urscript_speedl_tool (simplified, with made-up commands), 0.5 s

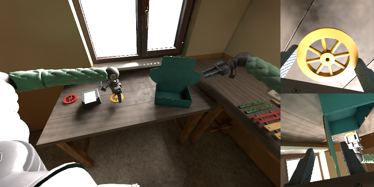R 466 400 636, -81 57 11, -16 -4 -99, 46. L -181 561 570, 0 100 0, -58 0 81, 99. Base. Head 17 42. Camera 603, 0 68 74, 100 0 0

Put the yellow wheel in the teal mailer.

right: speedl(in_tool([0.000, 0.000, 0.000, 0.00, 0.00, 0.00]), a=5)
right: rq_move(148)
left: speedl(in_tool([-0.118, -0.085, -0.167, 0.00, -0.01, 0.00]), a=5)
left: rq_move(46)
set_base([0.000, 0.000, 0.000])
set_head([0.00, 0.00])
